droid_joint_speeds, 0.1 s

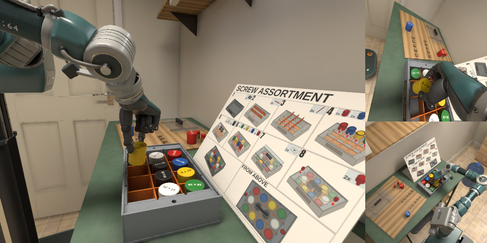R joints 49 106 -68 99 136 -57 -75, 356 -464 999, -2 1 -100, 62 78 -1, 24, tips 15 20 124, 15 72 125, 7 45 62, -10 43 56, -22 42 51. Torso joints 741. Base. Camera 284 -881 1162, 42 88 -25, 91 -42 3

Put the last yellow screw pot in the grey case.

[-0.03, -0.09, -0.08, -0.06, 0.00, 0.09, -0.07, 0.91, 0.000, 0.000, 0.000, 0.000, 0.000, 0.000, 0.000, 0.000, 0.000, 0.000, 0.000, 0.000, 0.000, 0.000, 0.000, 0.000, 0.000, 0.000, 0.00]
